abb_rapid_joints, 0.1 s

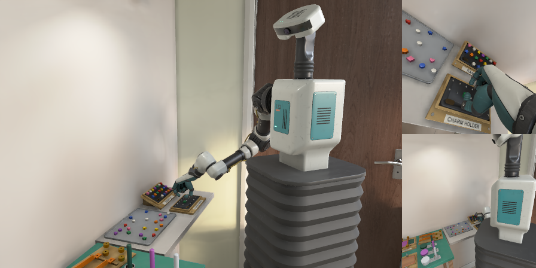R joints -35 42 114 -6 -60 81, 283 -452 866, 5 -1 -100, 68 -73 4, 11, tips 18 28 106, 18 66 108, 7 43 75, -10 40 66, -21 39 59. Torso joints 453. Base. Camera 695 865 1445, -35 -92 -19, -93 36 0
MoveAbsJ [-35.5,42.2,114.3,-5.6,-59.9,80.9], vmax, fine, tool0;
g_MoveTo 11.5;
Set_thumb [17.7,28.2,106.2];
Set_index [17.7,66.0,108.1];
Set_middle [6.5,43.4,74.5];
Set_ring [-9.7,39.9,66.0];
Set_little [-21.5,38.8,59.5];
Set_torso [453.3];
Set_base [0.0,0.0,0.0];

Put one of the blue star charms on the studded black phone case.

MoveAbsJ [-26.3,35.9,112.9,-5.9,-67.7,79.4], vmax, fine, tool0;
g_MoveTo 11.0;
Set_thumb [17.6,28.1,106.2];
Set_middle [6.5,43.4,73.8];
Set_ring [-9.8,39.9,66.1];
Set_little [-21.3,38.8,59.6];
Set_base [-0.1,0.1,0.0];
